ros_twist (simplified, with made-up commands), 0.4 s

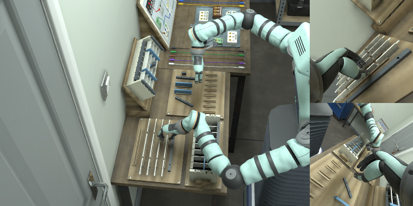R 519 -171 172, 0 0 -100, -1 100 0, 14, tips 12 26 104, 18 53 106, 3 53 105. L 641 73 40, 18 0 -98, -98 0 -18, 18, tips 13 -24 104, 17 -55 105, 3 -54 105. Base. Camera 462 1104 1523, 13 -63 -76, -99 -14 -6

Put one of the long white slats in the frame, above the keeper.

right_twist: {linear: {x: 0.000, y: 0.000, z: 0.000}, angular: {x: 0.00, y: 0.00, z: 0.00}}
right_gripper: {position: 0.014}
right_thumb: {thumb_x: 0.000, thumb_y: 0.000, thumb_z: 0.000}
right_index: {index_x: 0.000, index_y: 0.000, index_z: 0.000}
right_middle: {middle_x: 0.000, middle_y: 0.000, middle_z: 0.000}
left_twist: {linear: {x: -0.002, y: 0.001, z: -0.034}, angular: {x: 0.00, y: 0.00, z: 0.00}}
left_gripper: {position: 0.005}
left_thumb: {thumb_x: 0.000, thumb_y: -0.012, thumb_z: 0.000}
left_index: {index_x: 0.000, index_y: 0.012, index_z: 0.000}
left_middle: {middle_x: 0.000, middle_y: 0.015, middle_z: 0.000}
cmd_vel: {linear: {x: 0.000, y: 0.000}, angular: {z: 0.000}}
